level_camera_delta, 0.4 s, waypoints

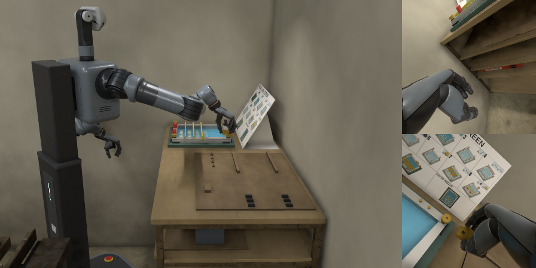R 129 613 1926, -2 100 0, 100 2 6, 28, tips 17 27 123, 26 71 125, 6 71 124, -14 42 57. L -479 810 2081, 0 100 0, -75 1 -66, 30, tips 17 -24 124, 26 -70 125, 6 -70 125, -13 -41 66. Base. Camera 1597, 0 31 95, 100 -1 0

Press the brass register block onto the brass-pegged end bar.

R519507617501504499485t504528490i499485496m500486495r500499501 L500500500500500500501t500500500i500500500m500500500r500500499 B500500500
